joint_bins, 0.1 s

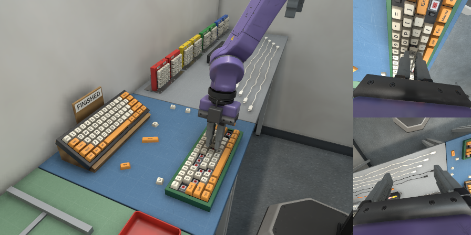R joints 145 31 70 114 105 101 -139, 354 -58 1146, 0 0 -100, 0 100 0, 94. L joints 140 -11 -21 122 36 -28 68, 403 371 875, -2 18 -98, -99 -12 0, 14. Torso joints 742. Camera 196 877 1320, 45 -69 -56, -84 -54 0

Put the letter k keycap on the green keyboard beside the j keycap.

128 128 128 128 128 128 128 255 126 129 128 127 128 130 127 30 128
